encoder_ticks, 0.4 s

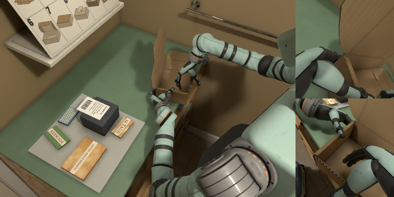R joints 42 37 -30 90 105 -105 36, 454 -149 884, -50 5 -87, 65 68 -34, 74, tips 13 -8 104, 17 78 106, 3 80 106. L joints 24 13 -40 92 6 -35 137, 512 -47 868, 33 -93 -18, -85 -38 36, 81, tips 27 11 103, 18 -85 105, 4 -85 105. Torso joints 278. Base. Camera 23 495 1695, 47 -43 -77, -65 -76 3
2525,2473,1706,3070,3246,853,2459,74,13,-8,104,17,78,106,3,80,106,2316,2197,1593,3089,2113,1652,3605,81,27,11,103,18,-85,105,4,-85,105,278,0,0,2048

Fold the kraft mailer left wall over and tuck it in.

2364,2498,1835,3243,2964,1034,2320,49,13,6,104,17,68,105,3,67,105,2309,2185,1596,3056,2069,1686,3594,69,-7,-11,104,18,-85,105,4,-85,105,278,0,0,2048
